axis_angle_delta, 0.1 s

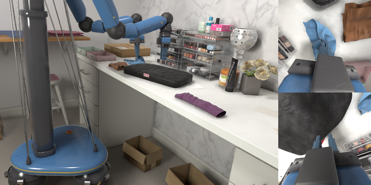R 554 -238 850, 1 0 -100, 41 91 0, 26. L 519 1 831, 8 -3 -100, -90 42 -8, 2. Base. Camera -372 -1405 1126, 52 79 -32, 84 -53 6

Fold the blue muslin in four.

right position: 0.3 2.1 -0.1; rotation: 0.06 0.09 0.99 0.3
left position: -0.3 1.1 0.3; rotation: -0.81 0.05 0.58 4.6; gripper: 0.3
base: 0.0 0.0 0.0
